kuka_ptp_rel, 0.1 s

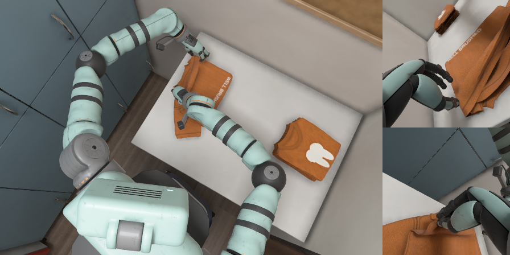R joints 90 6 -85 76 79 -43 28, 414 240 67, 5 8 -99, 19 98 9, 0, tips 11 32 104, 18 40 105, 3 39 105. L joints 55 61 -46 68 133 -72 -50, 581 309 68, 9 -7 -99, -32 94 -9, 29, tips 10 -19 105, 22 -60 105, 3 -60 105. Torso joints 232. Base. Camera 174 -37 1146, 17 16 -97, 68 -74 0

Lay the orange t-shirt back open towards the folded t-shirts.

L: PTP_REL {A1 -0.16, A2 -0.29, A3 0.32, A4 -1.27, A5 0.93, A6 -1.19, A7 -1.07}
L: GRIP(29.2)
L: SET_thumb({thumb_x 2.0, thumb_y -0.4, thumb_z -0.7})
